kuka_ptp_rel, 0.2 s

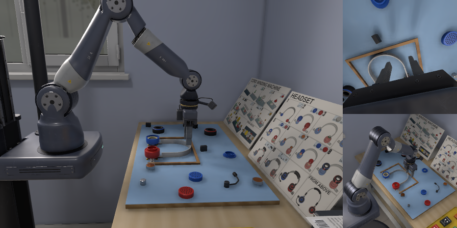R joints -4 40 89 0 51 4, 508 32 87, -2 0 -100, 0 -100 0, 49. Torso joints 494. Base. Camera 396 -834 409, 6 97 -25, 100 -6 1

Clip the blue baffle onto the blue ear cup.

PTP_REL {A1 0.24, A2 5.43, A3 -9.24, A4 0.06, A5 3.42, A6 -0.24}
